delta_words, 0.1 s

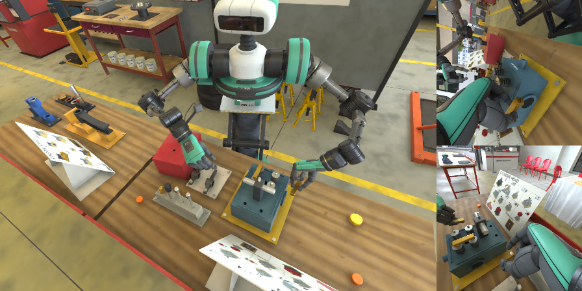R -76 608 482, 52 85 9, 17 0 -98, 11, tips 15 28 124, 15 66 126, 7 44 74, -10 40 66, -22 39 59. L 227 708 425, -34 84 -43, 78 -1 -63, 4, tips 15 -33 124, 16 -60 125, 7 -44 64, -10 -41 56, -22 -41 51. Base. Camera 1647, -7 73 68, 100 10 0

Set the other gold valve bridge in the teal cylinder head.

R right 0 close 1t500500500i500500500m500500500r500500500l500500499 L left 35 up 40 away 12 ccw 4 close 4t501487496i502512495m500499499r499498499l500500500 B500500500
